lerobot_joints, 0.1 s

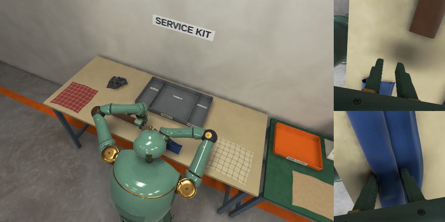R joints 135 10 -106 119 -106 85 -7, 424 1 20, 18 -1 -98, 98 -3 18, 40. L joints 121 51 -83 123 148 -124 24, 455 207 88, 1 1 -100, 100 -4 1, 22. Torso joints 155. Base. Camera -241 -193 1287, 59 18 -78, 37 -93 7
{"right_j1.pos": 134.6, "right_j2.pos": 9.9, "right_j3.pos": -106.3, "right_j4.pos": 119.0, "right_j5.pos": -106.4, "right_j6.pos": 84.7, "right_j7.pos": -7.5, "right_grip.pos": 37, "left_j1.pos": 120.8, "left_j2.pos": 51.3, "left_j3.pos": -83.4, "left_j4.pos": 122.5, "left_j5.pos": 148.3, "left_j6.pos": -124.0, "left_j7.pos": 24.0, "left_grip.pos": 20, "t1.pos": 155.4, "forward.pos": 0.0, "left.pos": 0.0, "turn_left.pos": 0.0}

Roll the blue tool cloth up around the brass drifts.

{"right_j1.pos": 134.7, "right_j2.pos": 11.0, "right_j3.pos": -104.6, "right_j4.pos": 116.3, "right_j5.pos": -101.4, "right_j6.pos": 86.4, "right_j7.pos": -13.1, "right_grip.pos": 42, "left_j1.pos": 120.8, "left_j2.pos": 51.3, "left_j3.pos": -83.4, "left_j4.pos": 122.5, "left_j5.pos": 148.3, "left_j6.pos": -124.0, "left_j7.pos": 24.0, "left_grip.pos": 20, "t1.pos": 155.6, "forward.pos": 0.0, "left.pos": 0.1, "turn_left.pos": 0.0}
